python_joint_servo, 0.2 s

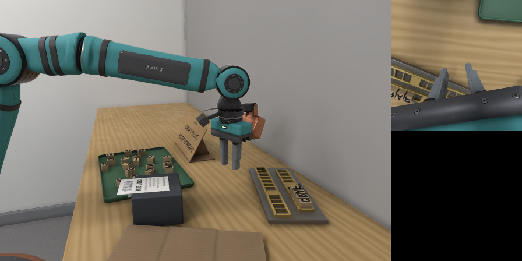R joints 24 19 82 0 78 -35, 784 -320 892, 0 -1 -100, -20 98 -1, 34. Base. Camera 376 -931 1191, 43 86 -27, 89 -45 -2
arm.servo_j([0.416, 0.337, 1.435, -0.004, 1.360, -0.617])
arm.gripper.move(0.034)
base.move(0.000, 0.000, 0.000)

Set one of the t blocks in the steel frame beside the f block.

arm.servo_j([0.369, 0.235, 1.577, 0.003, 1.327, -0.223])
